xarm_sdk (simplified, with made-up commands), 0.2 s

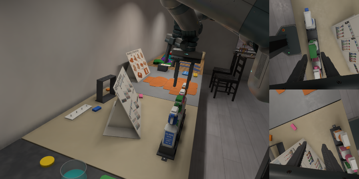R 523 -291 328, 14 -8 -99, -86 48 -16, 51. L 405 0 292, 0 0 -100, 100 -1 0, 45. Base. Camera 339 846 563, 31 -88 -36, -93 -36 9
right.set_servo_cartesian([523.3, -290.6, 328.3, -170.8, -0.2, -118.9])
right.set_gripper_position(337)
left.set_servo_cartesian([405.5, 0.0, 292.4, 179.9, 0.2, 89.7])
left.set_gripper_position(299)
base.move(0.0, 0.0, 0.0)

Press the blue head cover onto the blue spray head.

right.set_servo_cartesian([527.3, -291.3, 325.7, -171.1, -0.2, -118.9])
left.set_servo_cartesian([409.4, -0.7, 290.4, 180.1, 0.1, 89.7])
base.move(26.3, -16.2, 0.0)
